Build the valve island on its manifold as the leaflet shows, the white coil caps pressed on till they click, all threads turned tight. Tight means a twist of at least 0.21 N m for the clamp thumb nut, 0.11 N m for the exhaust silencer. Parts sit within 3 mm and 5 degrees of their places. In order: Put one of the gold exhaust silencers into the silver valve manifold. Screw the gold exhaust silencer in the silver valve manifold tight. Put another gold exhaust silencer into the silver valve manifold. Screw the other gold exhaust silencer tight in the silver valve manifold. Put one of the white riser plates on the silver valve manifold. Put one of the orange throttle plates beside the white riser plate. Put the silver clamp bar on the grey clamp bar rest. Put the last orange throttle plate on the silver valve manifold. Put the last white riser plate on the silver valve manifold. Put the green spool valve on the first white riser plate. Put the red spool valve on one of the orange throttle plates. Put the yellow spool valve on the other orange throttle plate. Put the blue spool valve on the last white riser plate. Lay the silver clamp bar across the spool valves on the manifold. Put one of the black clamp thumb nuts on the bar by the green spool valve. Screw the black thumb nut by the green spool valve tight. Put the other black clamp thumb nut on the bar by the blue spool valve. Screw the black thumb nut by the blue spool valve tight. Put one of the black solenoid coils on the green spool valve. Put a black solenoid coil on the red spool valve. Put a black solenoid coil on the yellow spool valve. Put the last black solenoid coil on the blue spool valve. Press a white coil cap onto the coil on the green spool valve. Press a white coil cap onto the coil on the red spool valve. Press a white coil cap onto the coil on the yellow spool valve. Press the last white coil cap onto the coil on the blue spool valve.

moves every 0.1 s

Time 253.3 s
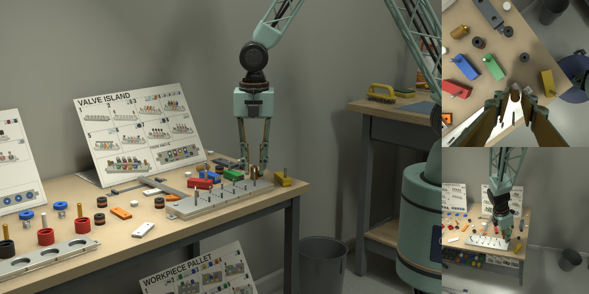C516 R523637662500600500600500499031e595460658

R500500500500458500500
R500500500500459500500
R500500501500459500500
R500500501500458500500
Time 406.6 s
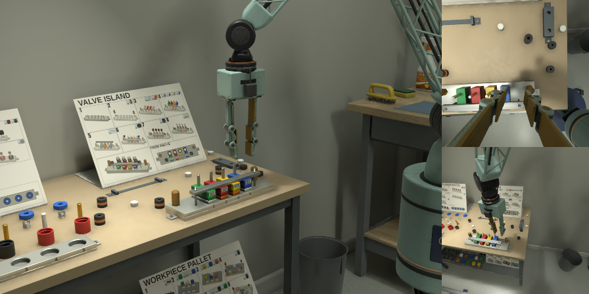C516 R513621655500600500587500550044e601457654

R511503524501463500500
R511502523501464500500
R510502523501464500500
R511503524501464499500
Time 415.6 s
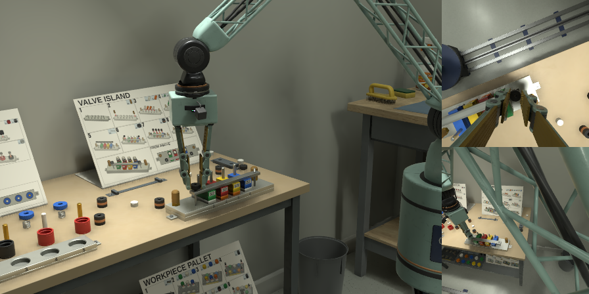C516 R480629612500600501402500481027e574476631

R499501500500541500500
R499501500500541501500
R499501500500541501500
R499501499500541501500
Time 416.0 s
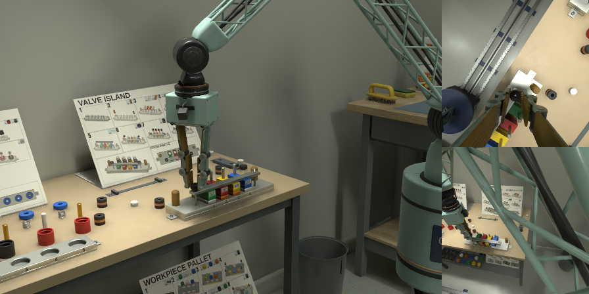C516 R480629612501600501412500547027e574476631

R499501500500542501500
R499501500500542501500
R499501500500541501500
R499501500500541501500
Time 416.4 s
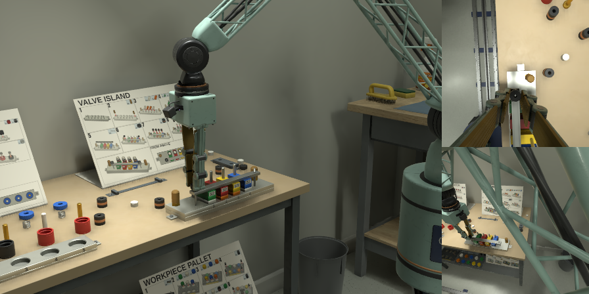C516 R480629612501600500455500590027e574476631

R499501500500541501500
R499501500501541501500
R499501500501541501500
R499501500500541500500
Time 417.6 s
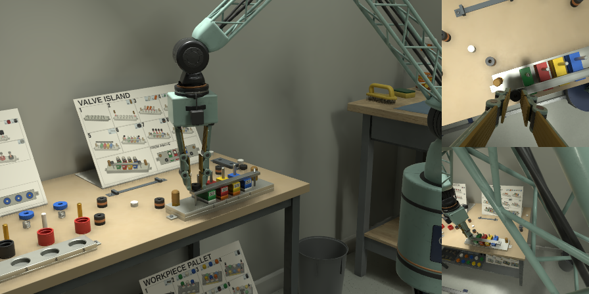C516 R480630611500600501596499528027e574476631

R499501501500541501500
R499501501500541501500
R499501500500541501500
R500501500500541501500
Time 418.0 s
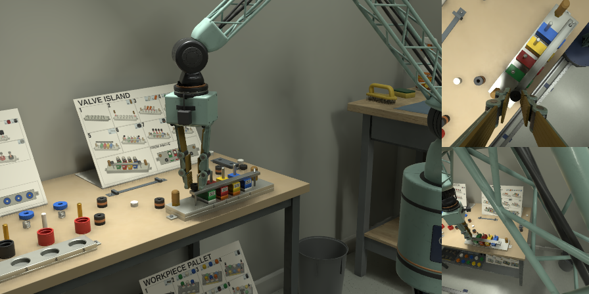C516 R480630611501600500592499460027e573476631

R500501501500541501500
R500501501501541501500
R500501500501541501500
R500501500501536501500
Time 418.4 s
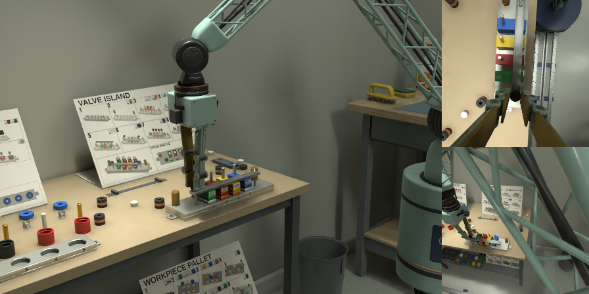C516 R480630611500600500553500415027e573476631

R500501500500521501500
hold
hold
R500500500500500500500
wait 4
R500500500500500500510
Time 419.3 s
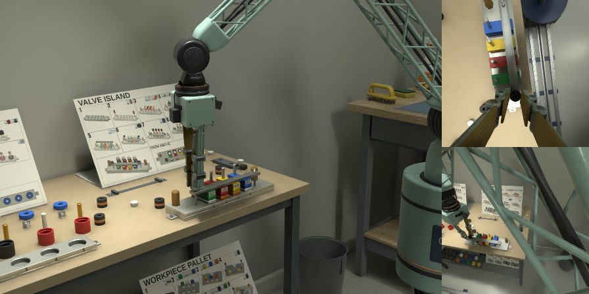C516 R480630612500600500542500409027e574476631

hold
hold
hold
R500500500500490500500
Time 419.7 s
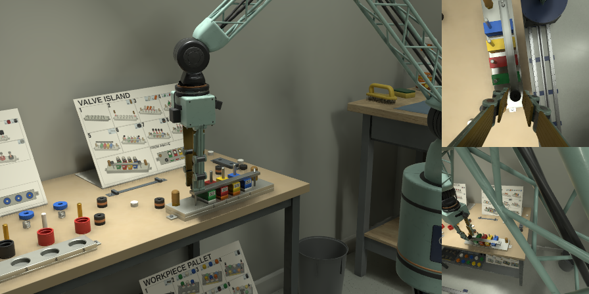C516 R480630612500600500542500409037e574476631

R500501500500474500500
R500501500500462499500
R500501500501458499500
R499500500500458500500
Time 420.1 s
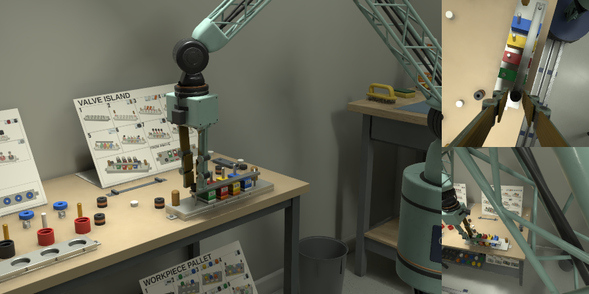C516 R480630612500600501580500440037e573476631

R500500500500459500500
R500500501500459500500
R500500500500459500500
R500500500500458500500
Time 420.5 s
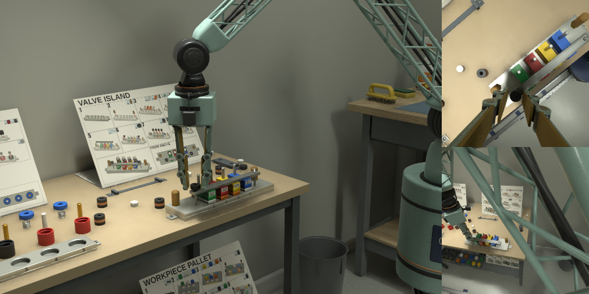C516 R480630612500600501600500496037e574476631

R500500500500458499500
R500500500500458499500
R500500500500459500500
R500500500500459500500
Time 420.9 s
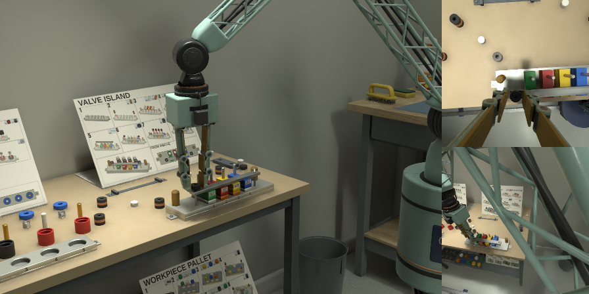C516 R480630612500600501587499549037e573476631

R500500500500459500500
R500500500500458499500
R500500500500458499500
R500500500500459500500
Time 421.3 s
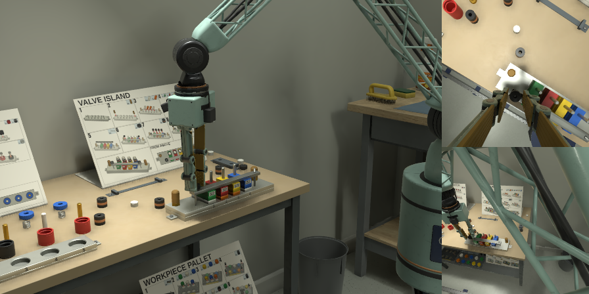C516 R480630612500600501536499593037e573476631

R500500500500459500500
R500500500500459500500
R500501500500459500500
R500500500500458500500
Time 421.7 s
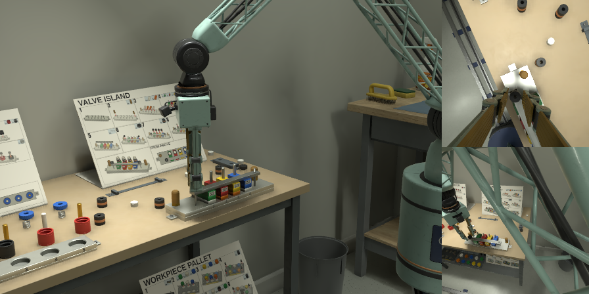C516 R480630612500600501476499597037e574476631

R500499500500458500500
R500500500500459499500
R500500500500459499500
R500500500500459500500
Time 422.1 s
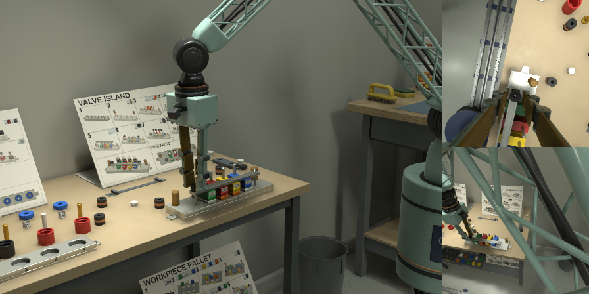C516 R480630612500600501424500565037e573476631

R500500500500459500500
R500500500500459500500
R500501500500458500500
R500500500500458500500
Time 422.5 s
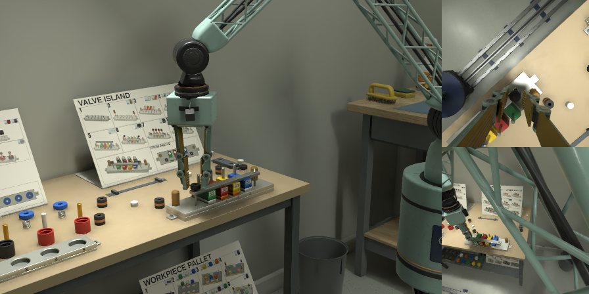C516 R480630612500600501401500517037e573476631

R500500500500459500500
R500500500500459499500
R500500500500459499500
R500500500500459500500
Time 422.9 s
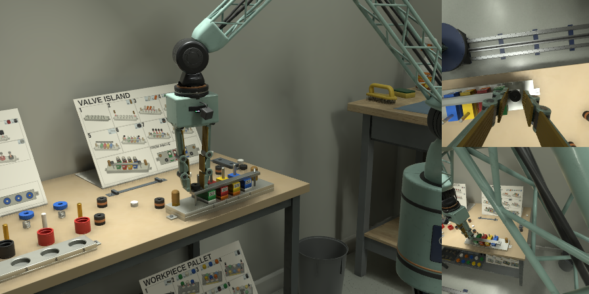C516 R480630612501600501414501450037e573476631

R500500500500459500500
R500500500500458500500
R500500500500458500500
R500500500500459500500
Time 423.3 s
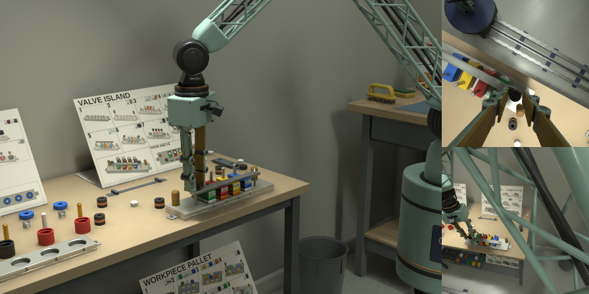C516 R480630612500600501459501409037e573476631

R500500500500460500500
R500500500500471499500
R500499500500487500500
hold
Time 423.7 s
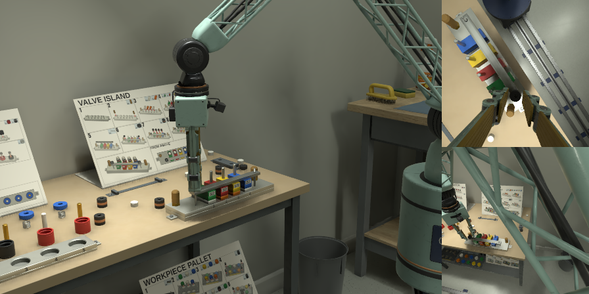C516 R480630612500600501499501400037e574476631

hold
R500501500500500500463
hold
R500500500
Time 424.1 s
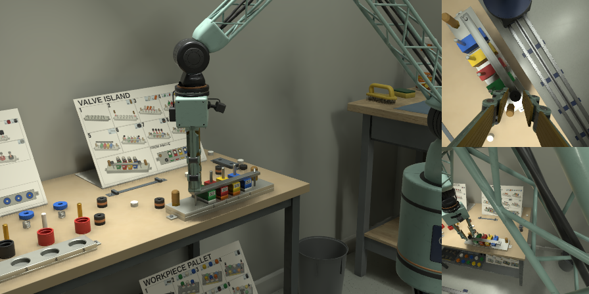C516 R480630612500600501500501400036e574476631

hold
hold
hold
R500500500500506500500
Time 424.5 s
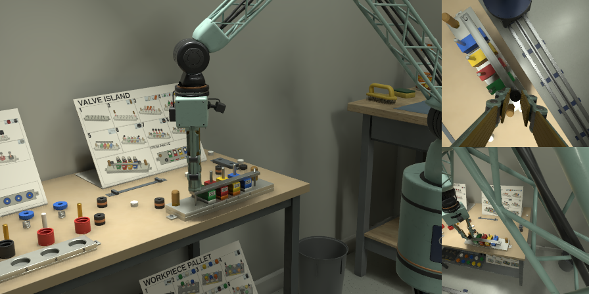C516 R480630612500600501500501400026e574476631

R500500500500521500500
R500500500500535500500
R500500500500541500500
R500500500500541500500
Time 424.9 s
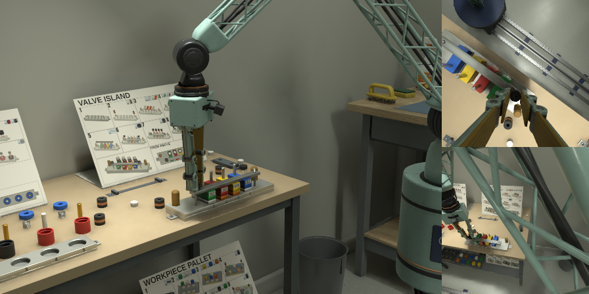C516 R480630612500600501457501410026e573476631

R500500500500541500500
R500500500500542501500
R500500499500542501500
R500500499500541501500
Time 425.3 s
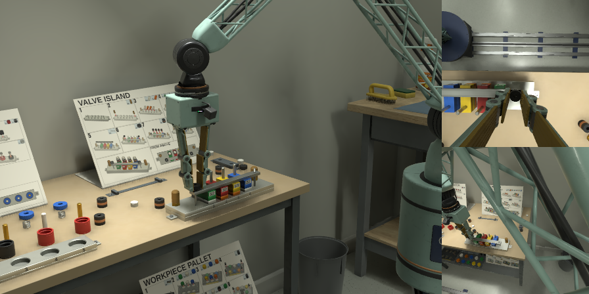C516 R480630612500600501417501445026e573476631

R500500499499541500500
R500500499499542500500
R499500499500542501500
R499500499500541501500
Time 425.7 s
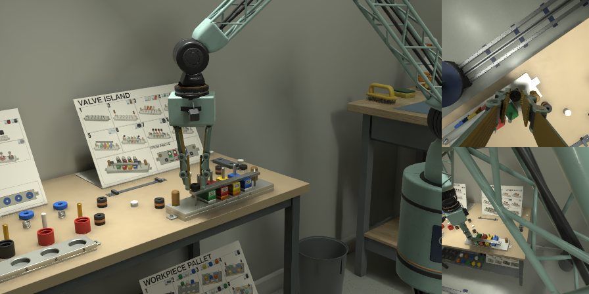C516 R480630612500600501400500503026e573476631

R499500499500541501500
R499500499499542501500
R499500499500542501500
R499500499500541501500
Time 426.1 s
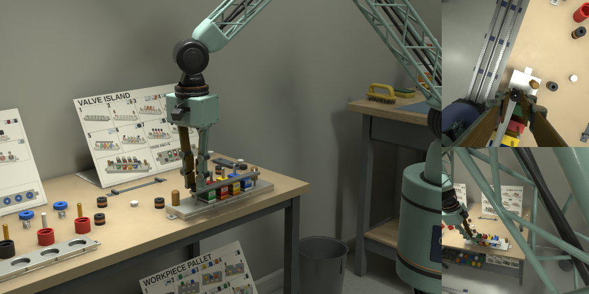C516 R480630612501600501420500560026e573476631

R499500499500541501500
R499500499500542501500
R499500500500542501500
R498500500500542501500
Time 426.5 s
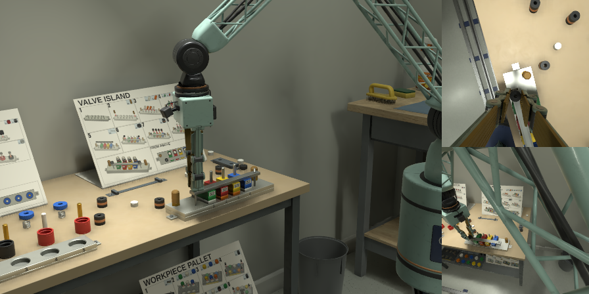C516 R481630612501600501469500595026e573476631

R498500500500541501500
R498500500500541501500
R499500500501542501500
R499500500501542501500
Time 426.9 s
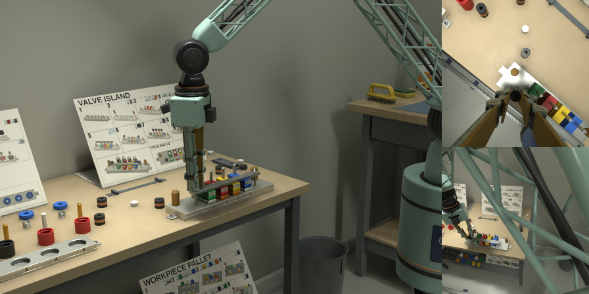C516 R481630611501600501537499593026e573476631

R499500500500542501500
R498500500500541500500
R499500501500541500500
R499500501500542501500
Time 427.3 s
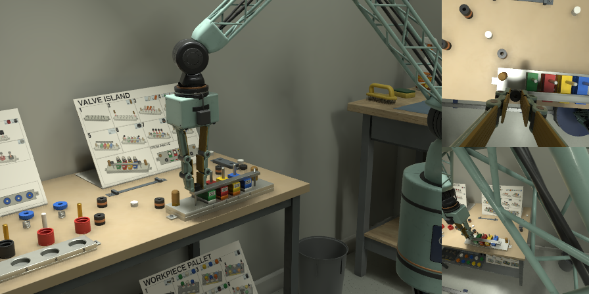C516 R480630611501600501584499554026e573476631

R499500501500542501500
R499500501500541501500
R499500501500541501500
R499500501501542501500
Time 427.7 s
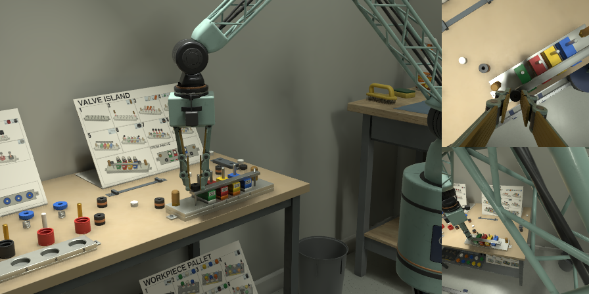C516 R480630611501600500600499503026e573476631

R499500501501542501500
R500500501501542501500
R500500501500541501500
R500500501500541501500
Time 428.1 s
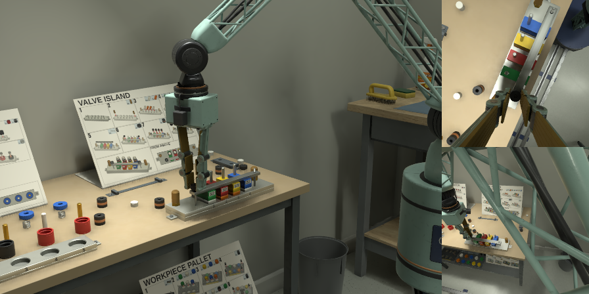C516 R480630611501600500579500438026e573476631

R500500501501542501500
R500500501501534501500
R500500500501518500500
hold
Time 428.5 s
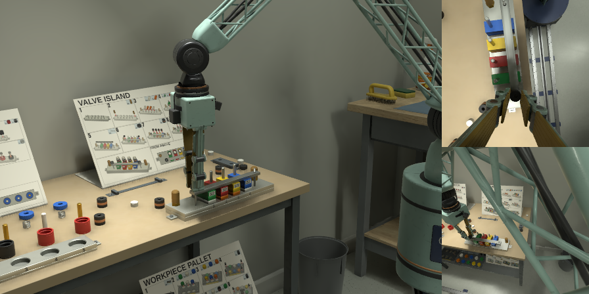C516 R480630611500600500543500410026e573476631

hold
R500500501500499501511
hold
hold
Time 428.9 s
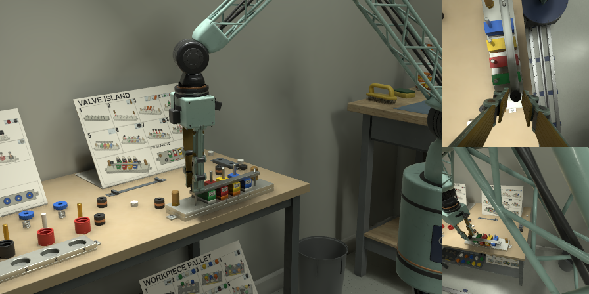C516 R480630612500600500543500410037e573476631

R500500499
R500500499500499500500
R500500500500485500500
R500500500500468500500
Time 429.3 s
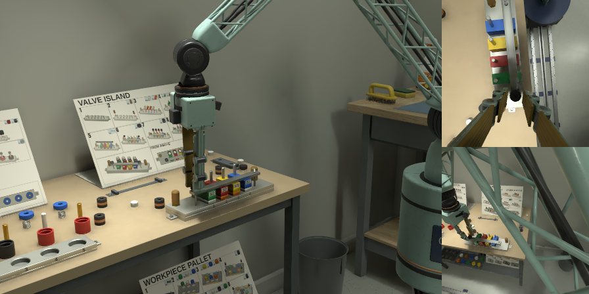C516 R480630611500600500545500411037e573476631

R500500500500460500500
R500500500500459499500
R500500500500458499500
R500500500500458500500
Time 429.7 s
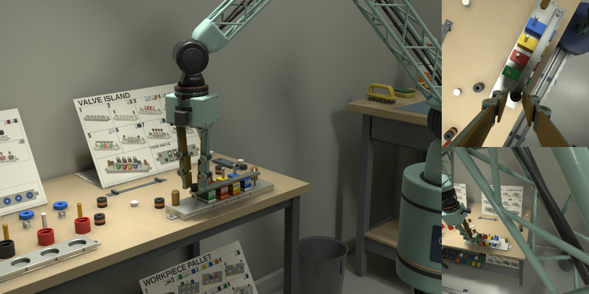C516 R480630612500600500587500450037e573476631

R500500500500458500500
R500500500500458500500
R500500500500458500500
R500500500500459500500
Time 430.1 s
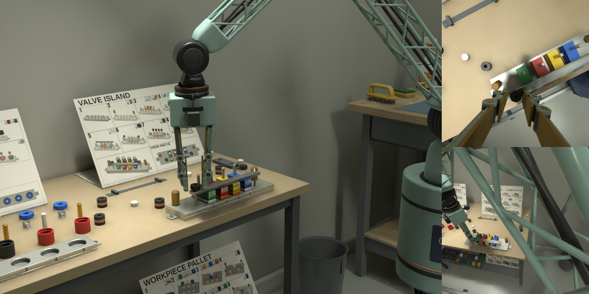C516 R480630611500600500598500518037e573476631

R500500500500459500500
R500500500500458499500
R500500500500459499500
R500500500500459500500
